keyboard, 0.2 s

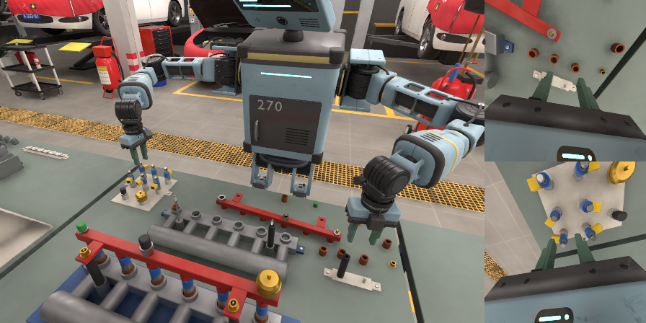R -403 532 851, 0 100 -1, -36 -1 -93, 37. L 321 537 461, -1 100 0, 99 1 -16, 46. Base. Camera 1486, 0 54 84, 100 0 0

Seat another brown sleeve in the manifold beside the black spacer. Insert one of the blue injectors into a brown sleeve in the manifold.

R> a10 f9 w12 e6 L> d20 f36 s2
